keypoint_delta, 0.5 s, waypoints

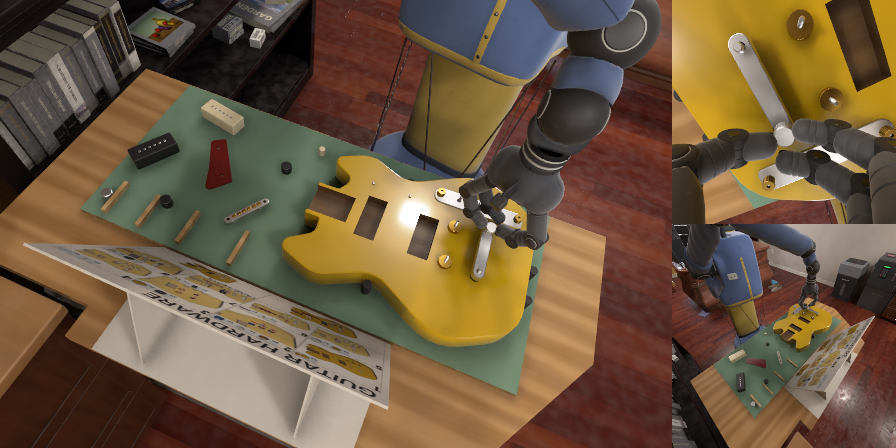R 315 636 399, 0 100 -1, -63 1 78, 5, tips 0 -17 158, 15 16 160, -15 4 157. Base. Camera 716, 6 85 52, 100 -8 0

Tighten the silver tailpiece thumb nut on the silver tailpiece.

R501501493478500501523500499t500506497i500492497m500500500
